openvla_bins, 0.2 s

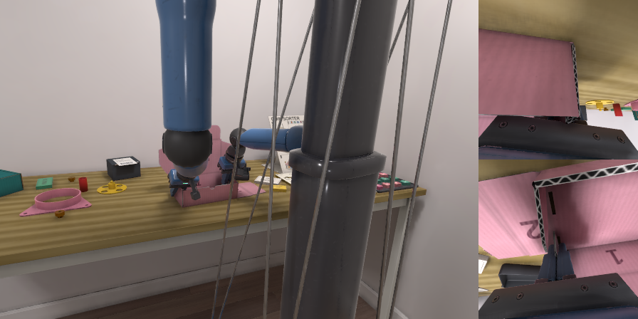R -55 92 1146, -26 76 59, -86 9 -49, 6. L -233 119 1029, -42 56 72, -87 -1 -50, 17. Base. Camera 1194, 3 -97 -25

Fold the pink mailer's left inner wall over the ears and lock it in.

128 128 128 128 128 128 0 128 129 128 125 126 134 79 128 128 128
